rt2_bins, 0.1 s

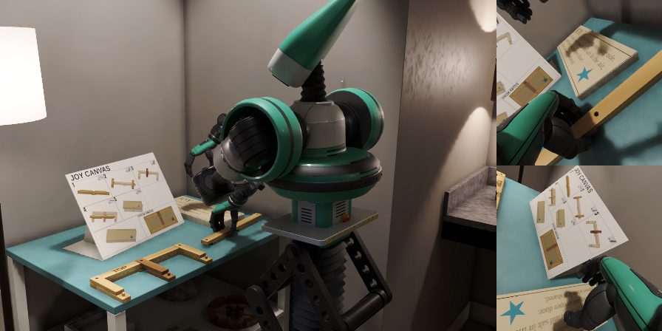R 676 -228 190, 1 0 -100, 59 81 0, 60, tips 15 9 124, 21 84 125, 4 84 125, -13 85 122, -27 87 109. L 484 -172 18, 0 0 -100, -100 -2 0, 26, tips 15 -23 125, 21 -65 125, 4 -63 126, -12 -66 121, -28 -65 109. Base. Camera -706 1076 676, 64 -73 -23, -75 -66 1

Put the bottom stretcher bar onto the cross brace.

0 128 128 128 128 128 128 95 128 128 128 128 128 128 128 128 128 128 128 128 128 128 128 128 128 128 128 128 128 191 128 128 128 128 129 128 128 128 128 128 129 128 128 129 128 128 128 128
